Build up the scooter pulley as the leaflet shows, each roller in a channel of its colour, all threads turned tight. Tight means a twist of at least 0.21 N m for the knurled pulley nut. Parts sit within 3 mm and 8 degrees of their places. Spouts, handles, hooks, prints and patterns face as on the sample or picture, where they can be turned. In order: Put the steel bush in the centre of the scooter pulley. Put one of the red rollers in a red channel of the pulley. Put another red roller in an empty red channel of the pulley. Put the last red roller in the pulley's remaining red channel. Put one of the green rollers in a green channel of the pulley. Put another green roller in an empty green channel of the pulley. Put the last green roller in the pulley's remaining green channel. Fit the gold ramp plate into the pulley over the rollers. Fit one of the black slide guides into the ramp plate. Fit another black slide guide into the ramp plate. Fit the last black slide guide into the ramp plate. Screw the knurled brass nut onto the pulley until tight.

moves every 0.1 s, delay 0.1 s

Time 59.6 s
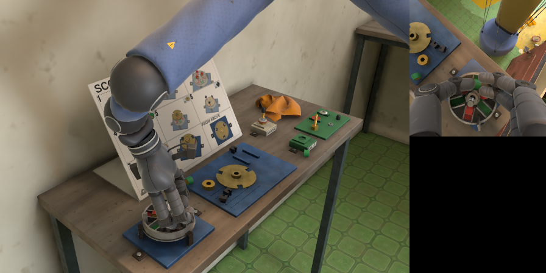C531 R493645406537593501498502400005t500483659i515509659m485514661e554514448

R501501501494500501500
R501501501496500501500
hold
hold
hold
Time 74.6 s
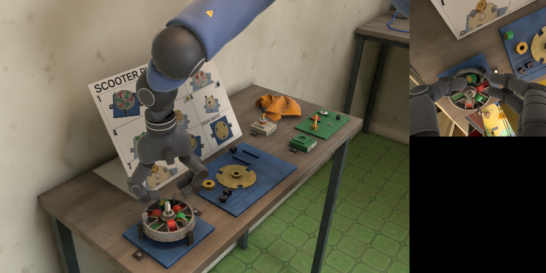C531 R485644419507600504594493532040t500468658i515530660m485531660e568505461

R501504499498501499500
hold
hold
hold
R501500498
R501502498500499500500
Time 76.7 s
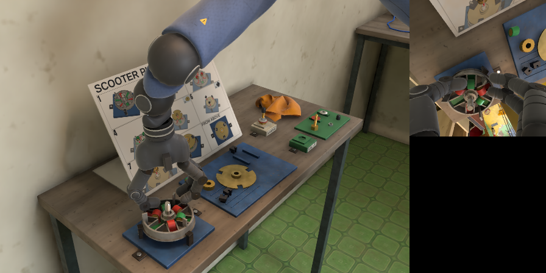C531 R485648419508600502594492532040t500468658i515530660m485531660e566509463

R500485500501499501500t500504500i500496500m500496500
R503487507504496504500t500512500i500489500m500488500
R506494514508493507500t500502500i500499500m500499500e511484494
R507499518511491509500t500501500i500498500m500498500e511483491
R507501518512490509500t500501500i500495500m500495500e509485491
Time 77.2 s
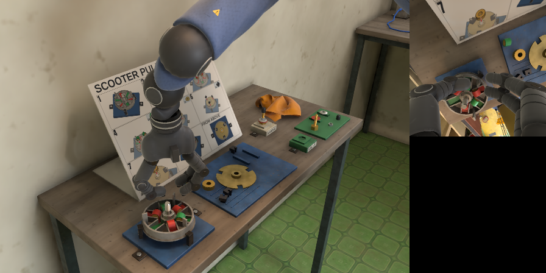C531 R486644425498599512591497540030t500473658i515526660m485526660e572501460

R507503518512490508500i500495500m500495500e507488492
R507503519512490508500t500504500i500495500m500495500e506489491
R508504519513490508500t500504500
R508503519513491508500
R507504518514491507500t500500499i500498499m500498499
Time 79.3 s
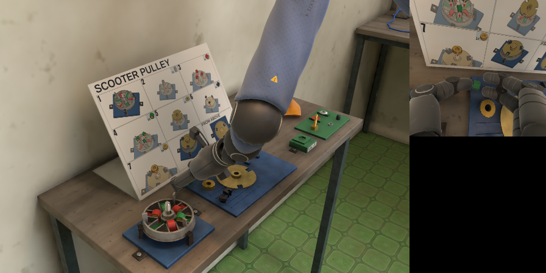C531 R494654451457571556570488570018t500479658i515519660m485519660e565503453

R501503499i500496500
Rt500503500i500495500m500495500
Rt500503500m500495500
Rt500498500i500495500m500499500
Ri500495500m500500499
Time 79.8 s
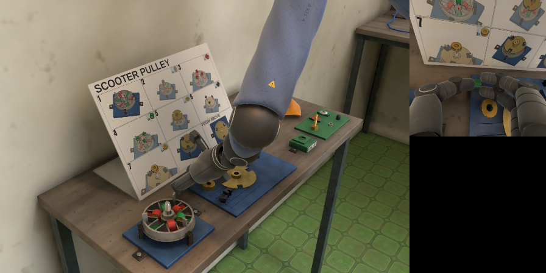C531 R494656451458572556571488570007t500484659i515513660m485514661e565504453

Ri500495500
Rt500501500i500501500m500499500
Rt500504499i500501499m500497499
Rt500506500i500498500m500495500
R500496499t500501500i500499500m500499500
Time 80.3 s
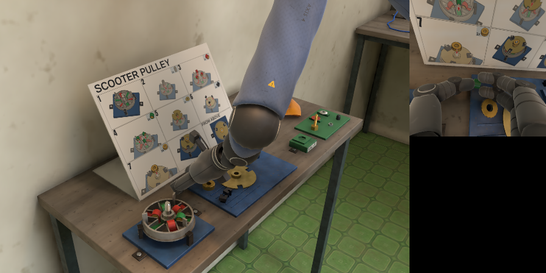C531 R494656451458572555571488570006t500483659i515510659m485513660e565504453

R500493499t500502499i500499500m500497499
R500488498m500497497
R500485498t500503498i500498499m500496497
R500489499m500496498
hold
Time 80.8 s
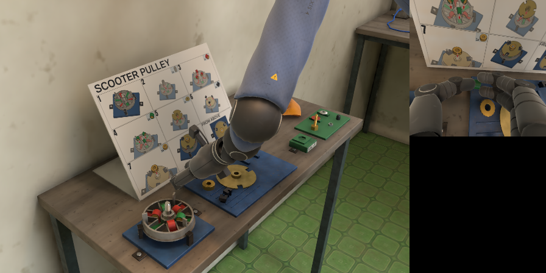C531 R494651451458572556571488570004t500484659i515508659m485514661e568501454

hold
R500499498
hold
hold
hold
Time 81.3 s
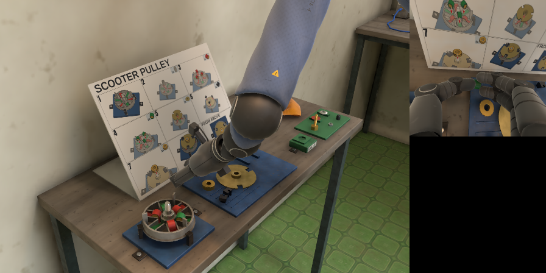C531 R494651451458572555571488570004t500484659i515507659m485514661e568501454

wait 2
R500491496500498498500
R499484493500496496500
R497481489499492493500e518488508
R495482486498489491500e520488513
R494483484497487489500e520491516
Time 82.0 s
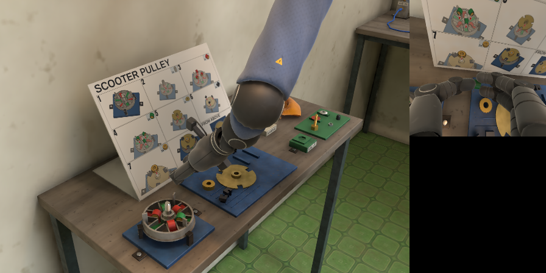C531 R493645448459576551563483576004t500484659i515507659m485514661e575495456

R495486483497486489500
R494487483497485489500
R494488483497485490500
R494490483496484491500
R495491482496484491500
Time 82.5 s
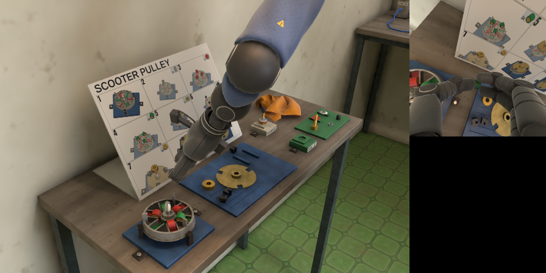C531 R490638438463586536536478591004t500484659i515507659m485514661e583493463

R494491483496484491500
R494492483496484492500e507501510
R494493483496483493500
R494493483496483494500
R495494483495483494500
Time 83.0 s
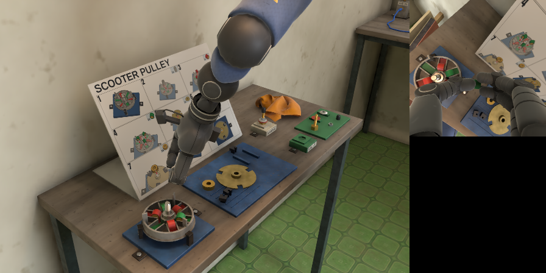C531 R487635429468593518503482598004t500484659i515507659m485514661e587493468

R495495483495483494500
R494496483495483495500
R494496483495483496500
R494497482495483497500t500503499m500495497
R495498482495482497500e498508509
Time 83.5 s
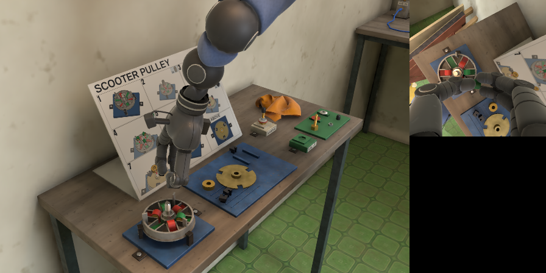C531 R484633420473596500470491595004t500484659i515507659m485514661e587496473

R494498483494482498500e497509509
R494499483494483499500
R494501483494483499500
R494503483494482500500
R495505483493483501500
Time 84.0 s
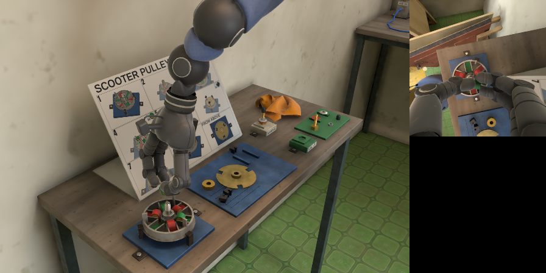C531 R480633411479596482440502580004t500484659i515507659m485514661e585501477

R495507483493483501500
R495511484494484501500
R495515485494486501500
R497517490496491501500
R499516494498495501500
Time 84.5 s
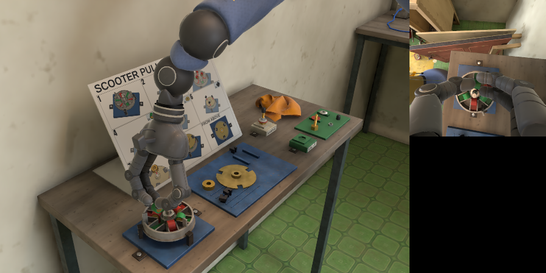C531 R477639403485593466419508559004t500484659i515507659m485514661e579510481

R500509497
hold
R501499499
hold
hold
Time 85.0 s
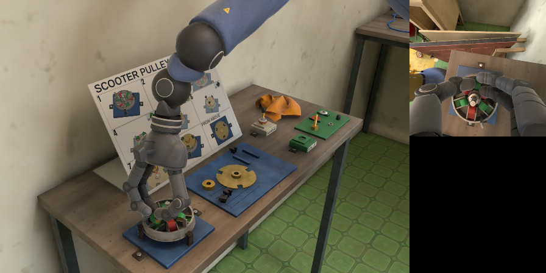C531 R478643402485592464418508556004t500484659i515507659m485514661e578512482

hold
R500500499
hold
hold
R500499499
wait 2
R501502499
R501504498500500501500
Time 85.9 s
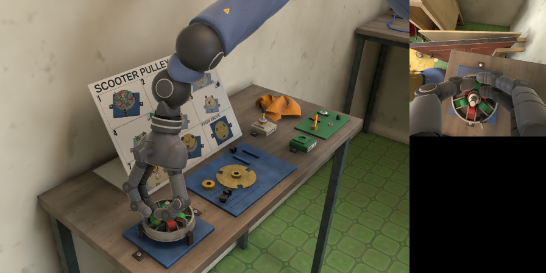C531 R477643402485592464418508556004t500484659i515507659m485514661e578512482

R501504498
R500503499
R499502500
R498501500501500501500
R500500499503500503500
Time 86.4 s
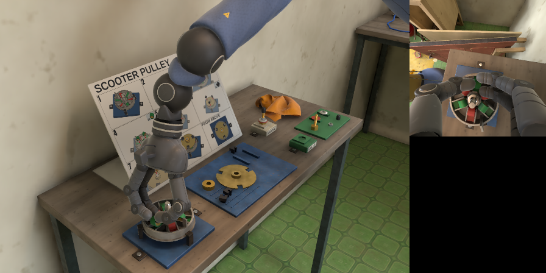C531 R477645402484592464418507556004t500484659i515507659m485514660e578513483

R501500498504500504500
R502501498504500504500
R502501498504500504500
hold
hold
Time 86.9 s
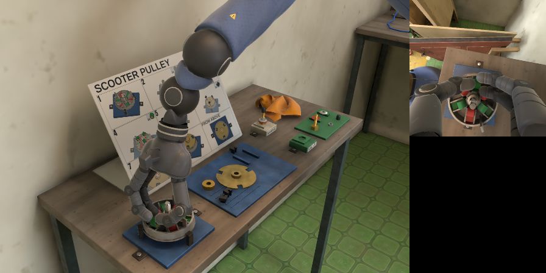C531 R478646402478593471417498556004t500484660i515507659m485514660e578510480

Rm500496499
hold
Rt500503498m500497499
Rt500501499m500499499
Rt500499500i500501500m500501500
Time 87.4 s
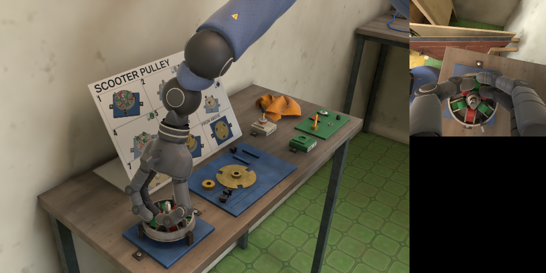C531 R478646402478593471418498557004t500484660i515507659m485513660e578510480

Rt500498500i500503500m500503500
Rt500496500i500504500m500504500
Rt500496500i500505500m500506500
Rm500505501
Rt500499500m500505501
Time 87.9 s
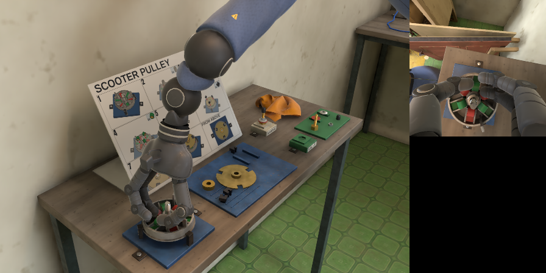C531 R478646402478593471418498557012t500480660i515511659m485516659e578510480

hold
hold
R500499498m500502501
Re499499498
Rm500501501
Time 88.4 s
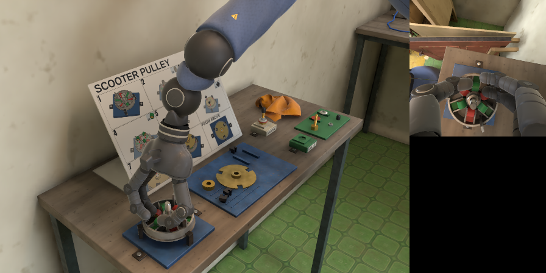C531 R478646402478593471418498557015t500479660i515512659m485520660e578510479

hold
Rm500499500
R500498499
R500491499
R502483500i500503500m500498500
R511481510501503497500t500501500i500504501m500498500
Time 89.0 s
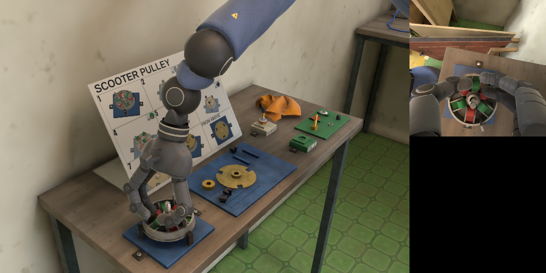C531 R477644402478593471418498557015t500479660i515512659m485520660e580508479

R521483523502506495500t500498499i500508501m500502500
R527490532502507493500t500497499i500508501m500504500
R531498535503508492500
R531502536503509492500e520493510
R532505536503509492500e519494509
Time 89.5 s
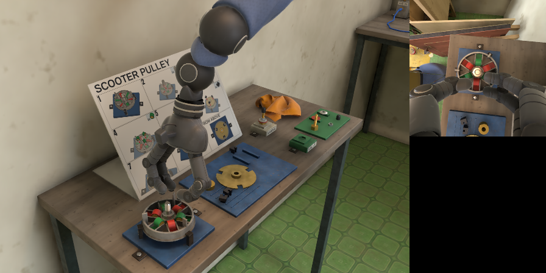C531 R491639417484596476425504566023t500476659i515522660m485522660e593502485

R532507536504509492500
R532508536504509492500
R531509536504508492500
R531510536504509492500
R531511535505509492500e511498506
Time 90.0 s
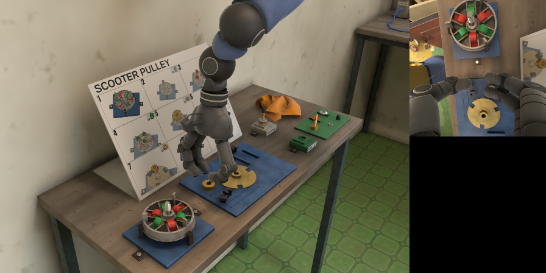C531 R508643438494598483438510578024t500476659i515522660m485523660e603501491

R530512535505508493500e510500506
R527512531505508494500e509512517
R524513526504507495500e507518521
R517512519503505496500e502514514
R510509511503503497500e499513511
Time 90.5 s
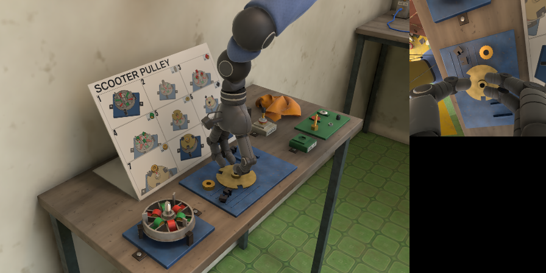C531 R524651455503599490452510587024t500476659i515522660m485523660e609505499

R504504503e497510507
hold
hold
R500504499
R500509499500499500500
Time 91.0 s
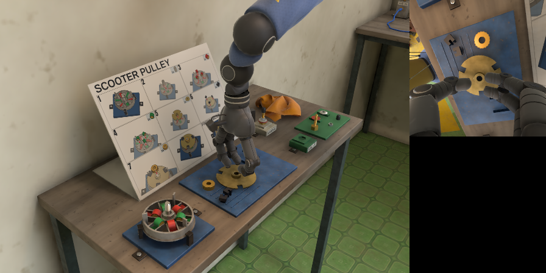C531 R525653457505600492453510588024t500476659i515522660m485523660e608508501

R500511499
R500509499t500506500i500496500m500495500
R500506499501500500500t500507500i500495500
Ri500495500m500494500
R500500498t500499500i500495500m500494500
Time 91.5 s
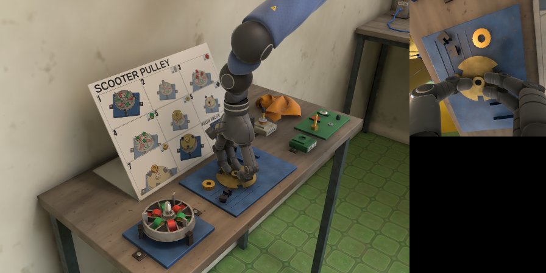C531 R525658457505600492453509588015t500481659i515519660m485519660e606510501

Rt500501498i500497498m500497498
Rt500509494i500492495m500492495
Rt500516490i500488493m500489492
Rt500512494i500490495m500491495
Rt500513494i500489495m500489495
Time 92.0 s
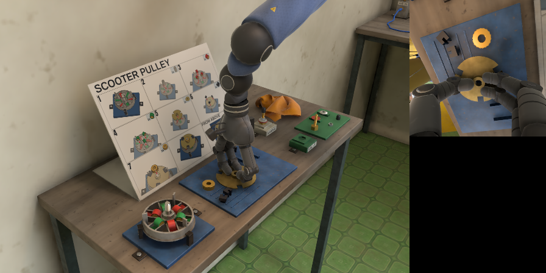C531 R525658457505600492453509588013t500482657i515518660m485517660e606510501

Rm500489494
Rt500512494
Ri500488494
hold
R501498499
R501496499i500488493
R500493499t500510495i500489494m500489494
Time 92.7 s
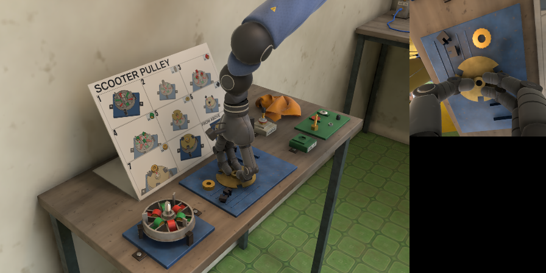C531 R525658457505600492453509588013t500482658i515518661m485517661e606510502

R500490498t500512494i500488493m500488493
R500487498t500510495i500489494m500490494
R500484499
R500488499t500511494i500488493m500488493
Rt500513493i500487492m500487492
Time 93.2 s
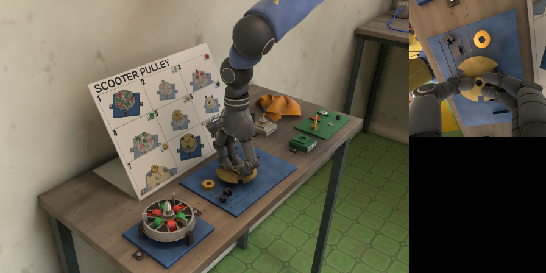C531 R525652457505600492453509588013t500482658i515518661m485517661e609507501

Rt500514492i500485492m500486492
hold
R500498498
R498494495500503500500
R494490491500506500500
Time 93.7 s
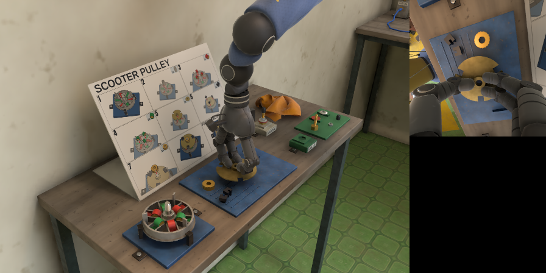C531 R525652457505600492453509588013t500482658i515518661m485517661e609507500

R489488486501510500500
R485487481502514500500e488497490
R484487478501516500500e486497489
R483487477501517500500e486500491
R483488478501517500500e485502492
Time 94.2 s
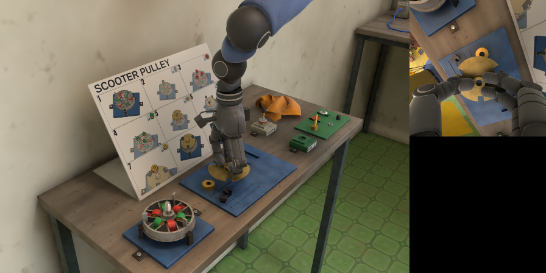C531 R518646448504600493475508597013t500482658i515518661m485517661e602505495

R482489478501517501500e485502491
R482489477501517501500t500513493i500486491
R482489477501517500500
R482490477501517500500
R482491477501518501500
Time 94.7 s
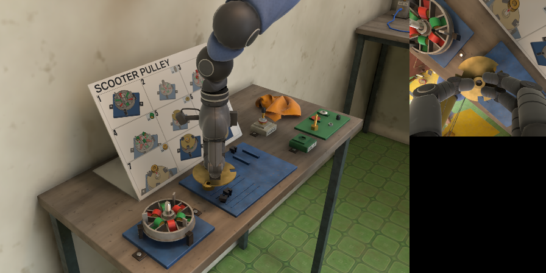C531 R508641437502600494508506600013t500482658i515518661m485517661e593506489

R483491477500518501500
R483491477500517501500
R483492477501517501500e483502487
R482492477501517501500e482502485
R482493477500517501500e482505487
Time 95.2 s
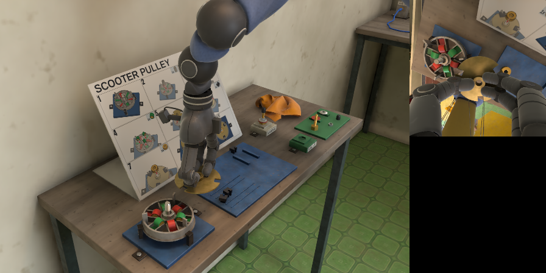C531 R498637425499600495540505591013t500482658i515518661m485517661e584507482

R482494477500517501500
R482494477500517501500
R483496477500517501500
R484499479500516501500
R487501482500513501500
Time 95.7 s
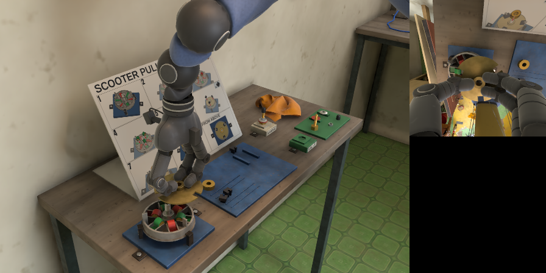C531 R488635414497600496567505574013t500482658i515518660m485517661e575510476

R490503487500509501500
R494506491500506500500
R498504495500503500500
hold
hold
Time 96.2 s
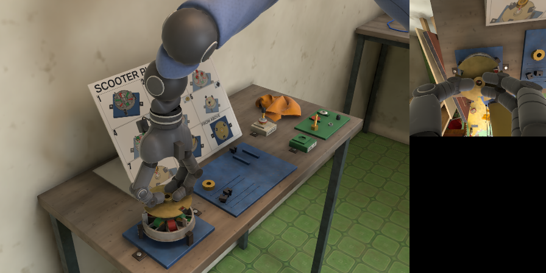C531 R484637409496600497577505564013t500482658i515518660m485517661e571513474

R500498499
hold
R500500498
R501501498500501500500
R501502498
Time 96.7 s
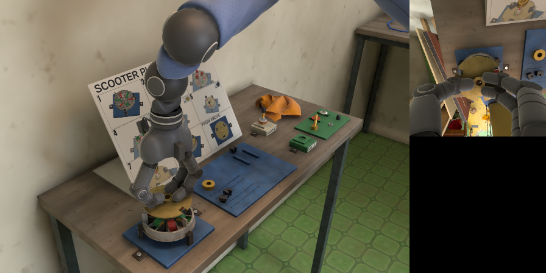C531 R484638409496600496577505564013t500482658i515518660m485517661e570513474

R501502499t500513494i500485490m500486491
R500502499
R500503498
hold
Ri500487493m500488493
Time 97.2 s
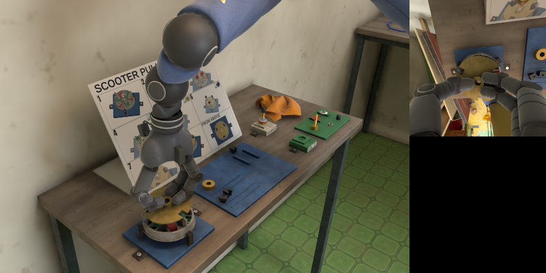C531 R484640409496600496577505564013t500481659i515517659m485516660e570514474

hold
Ri500488493m500489493
Rt500513492
R500496498m500489494
R500494498
R500493499
R501493499
Ri500489494m500490494
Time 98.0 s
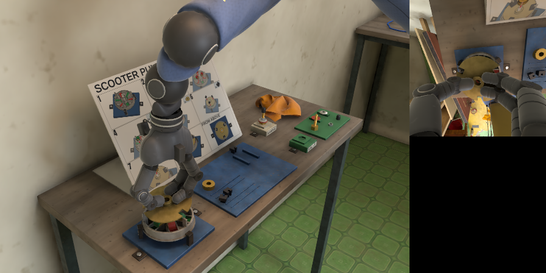C531 R484638409496600496577505564012t500481660i515517659m485516660e570513474

R500497499
hold
hold
R501499499497499504500
R502499499494499507500e515509527
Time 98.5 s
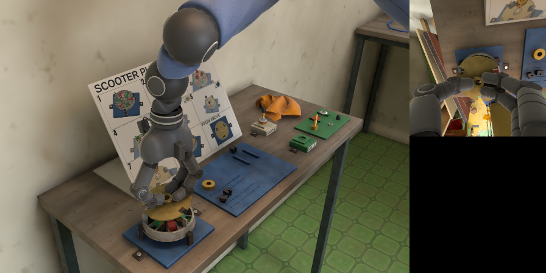C531 R484637408495600496577506564013t500481660i515517659m485516660e572514476

R503499501492499508500
R502499500492499507500t500512493
R501499499495500505500
R500499498498500502500
hold
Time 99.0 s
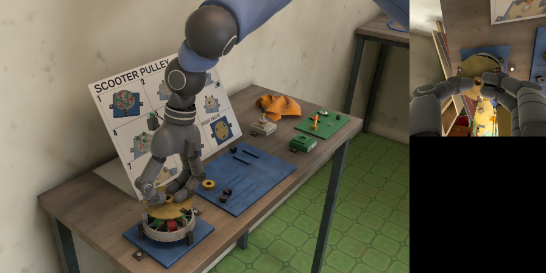C531 R484638409484597485574522563013t500481660i515517659m485516660e579519488

hold
R501500499
R501501499500499499500t500512492i500490495m500491495
R500502499
R500502499
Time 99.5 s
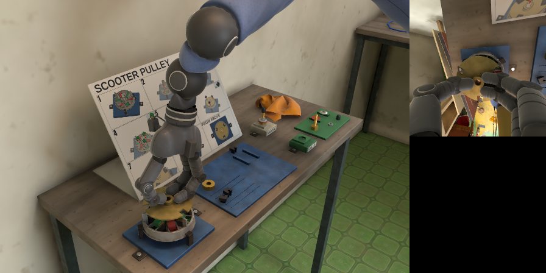C531 R484638409485598484574522564013t500481659i515517659m485516660e578519488

R501503498
R500503498
R500502498
hold
hold
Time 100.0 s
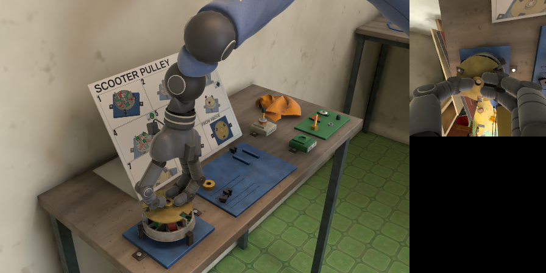C531 R484640409485598484574522564013t500481659i515517659m485516660e578520488

hold
R501501498
R501504498501501499500
R500507498
R500508498501500499500
R501507498
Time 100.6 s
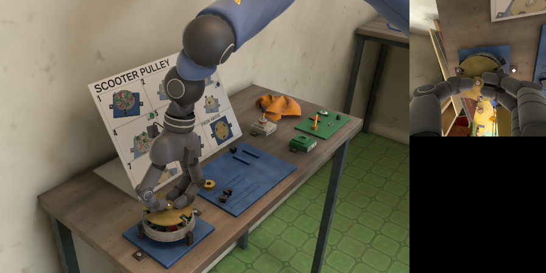C531 R484643409486598485575520563013t500481659i515517659m485516660e576522487

R500505498501500499500
R500502498501500499500
hold
hold
R501500498t500507496i500495498m500495498
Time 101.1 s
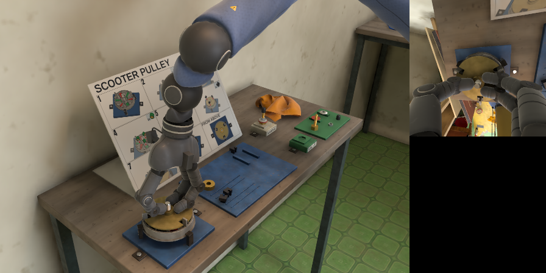C531 R484645409487598486575519564013t500481659i515517660m485516660e575522487

Rt500499500i500499500m500499500
Rt500498500i500501500m500502500
Rt500497500i500503500m500503500
Rt500496500i500505500m500505500
hold
R500499499t500498500i500504500m500504500
Re499498498
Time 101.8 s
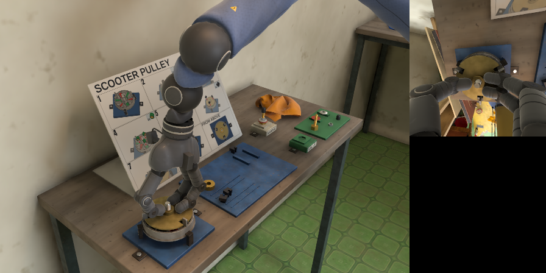C531 R484645409487598486575519564021t500477659i515521659m485521660e574522487

hold
hold
R500499499i500500501
Ri500499501m500500501
hold
hold
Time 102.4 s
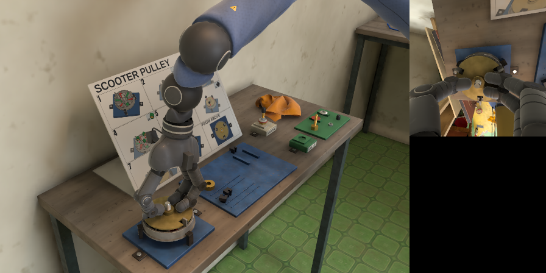C531 R484645409487598486575519564023t500476659i515522660m485522660e575521486

hold
R501491498
R502483499501501499500
R508482505502506498500
R514486510504511496500t500501500m500499500
R518493514506514495500
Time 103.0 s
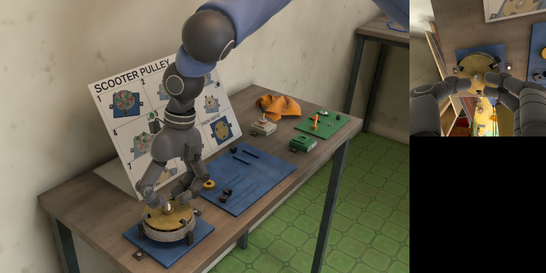C531 R488639411489599490580515558022t500477659i515522660m485522660e578516485

R520499515507515495500
R520503516507516495500
R520505516507516496500
R520507515507516496500e499496495
R521508515507516496500
